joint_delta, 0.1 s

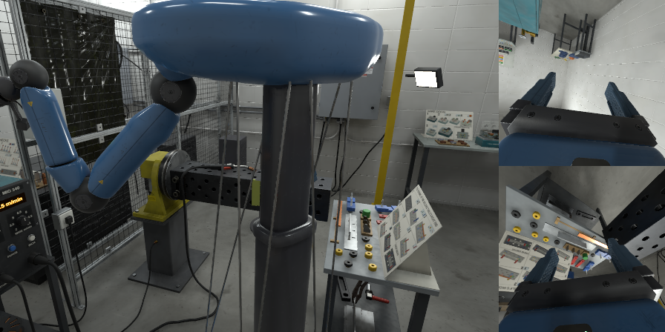R joints 46 -9 135 -17 -112 45, 245 -476 313, -6 -34 -94, 98 -18 0, 94. L joints 60 35 135 1 -105 0, 345 678 669, 46 78 -42, -86 50 0, 94. Torso joints 769. Base. Camera -655 519 791, 77 -56 -31, -59 -81 1

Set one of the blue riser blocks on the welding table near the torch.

R501501499500500500500 L499500501499499500500 B533486473
